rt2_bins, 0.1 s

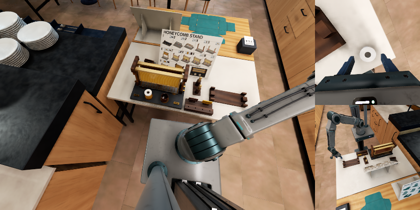R 335 -467 851, 0 -1 -100, -51 -86 1, 74. Base. Head 8 66. Camera -17 158 1599, 40 6 -91, 14 -99 0

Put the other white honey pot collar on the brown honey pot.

0 128 128 122 128 128 128 84 128 128 128 128 128
